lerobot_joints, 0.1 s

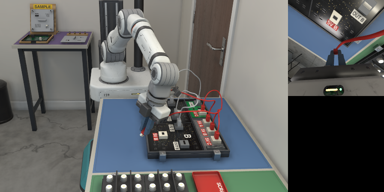R joints -12 51 58 -12 82 -111, 713 91 921, -14 -23 -96, 80 55 -25, 12. Torso joints 431. Base. Camera 1543 -25 1460, -89 12 -44, 12 99 2
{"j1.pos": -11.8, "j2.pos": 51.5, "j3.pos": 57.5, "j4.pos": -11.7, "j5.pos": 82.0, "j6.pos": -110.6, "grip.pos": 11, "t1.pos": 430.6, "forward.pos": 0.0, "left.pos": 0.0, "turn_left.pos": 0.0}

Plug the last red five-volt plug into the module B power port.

{"j1.pos": -11.5, "j2.pos": 53.9, "j3.pos": 51.2, "j4.pos": -4.5, "j5.pos": 89.8, "j6.pos": -125.0, "grip.pos": 0, "t1.pos": 430.6, "forward.pos": 0.1, "left.pos": 0.0, "turn_left.pos": 0.0}
